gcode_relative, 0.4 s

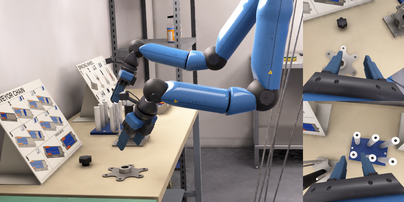R 701 -215 147, 44 16 -88, 35 -94 0, 41. L 534 233 89, 49 -33 -81, -55 -84 0, 61. Base. Camera 145 1691 517, 20 -96 -19, -98 -20 -5

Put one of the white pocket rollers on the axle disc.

T2 G91 G1 X-9.8 Y45.3 Z-17.3 A0.1 B0.2 C2.1 S60.6
